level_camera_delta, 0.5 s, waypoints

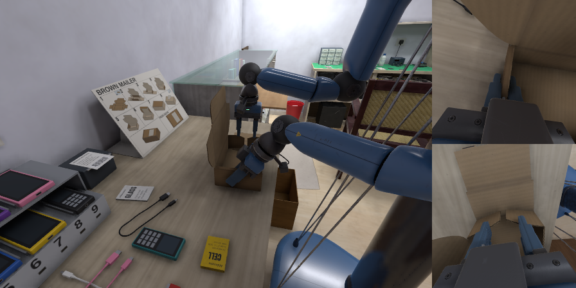R 109 370 706, -1 100 0, 97 1 -23, 51. L 36 412 482, -60 79 10, 23 5 97, 14. Base. Camera 1266, -2 51 86, 100 3 0

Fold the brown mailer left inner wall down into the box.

R501505500500500499501 L499517498495500501495 B500500500
